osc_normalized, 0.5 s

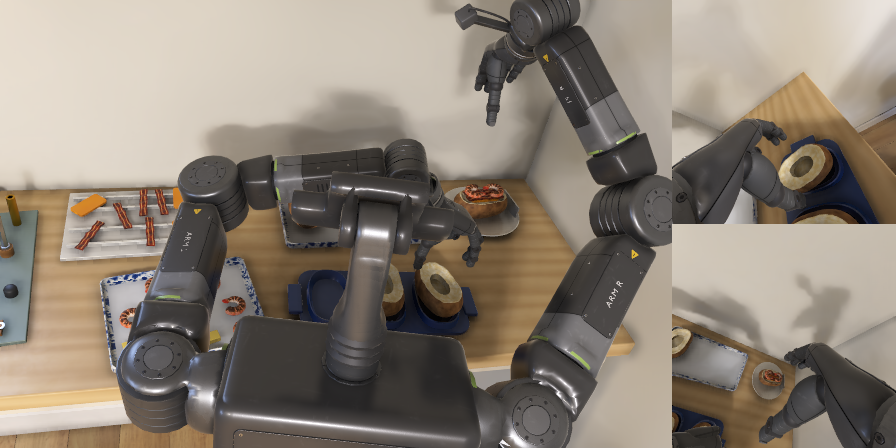R 560 -204 1226, 0 0 -100, 100 0 0, 96, tips 15 -12 123, 21 106 124, 4 106 125, -13 107 122, -28 104 102. L 434 -177 973, -1 0 -100, -31 95 0, 82, tips 15 2 125, 24 -95 125, 6 -95 125, -10 -40 66, -21 -39 59. Base. Camera -426 58 1732, 77 -3 -63, 5 -99 11

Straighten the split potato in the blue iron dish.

[-0.001, 0.005, 0.001, 0.000, 0.000, 0.000, -1.00, 0.000, 0.000, 0.000, 0.000, 0.000, 0.000, 0.000, 0.000, 0.000, 0.000, 0.000, 0.000, 0.000, 0.000, 0.000, 0.004, -0.040, -0.028, -0.005, -0.006, 0.047, -0.71, 0.000, 0.000, 0.000, 0.000, 0.000, 0.000, 0.000, 0.000, 0.000, 0.000, 0.000, 0.000, 0.000, 0.000, 0.000, 0.000, 0.000, 0.000]
